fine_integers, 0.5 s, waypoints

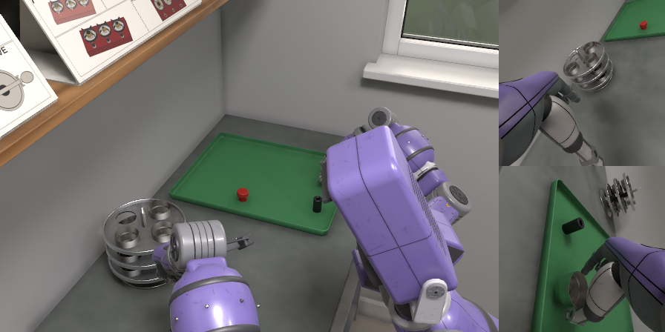R 130 -674 46, 27 -38 -88, 82 57 0, 39, tips 15 10 124, 15 84 126, 7 44 74, -10 40 66. L 506 -84 226, 0 0 -100, -51 86 -1, 65, tips 15 8 124, 15 -100 126, 6 -44 74, -10 -40 66. Base. Camera 411 592 952, -3 -82 -57, -100 4 0
12953,-67446,4569,12466,23851,-3052,3899,1475,993,12425,1529,8384,12561,660,4400,7425,-1021,4031,6559,50616,-8372,22614,-8222,30300,-74,6513,1473,828,12415,1517,-10012,12551,602,-4358,7433,-1014,-4024,6618,0,0,0

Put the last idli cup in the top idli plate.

12953,-67446,3869,12456,23857,-3053,1659,1573,2516,12328,1607,6690,12448,661,4406,7026,-1021,4031,6259,50618,-8384,22628,-8221,30301,-73,6524,1463,851,12449,1507,-10201,12554,604,-4359,7444,-1013,-4024,6628,0,1,-1
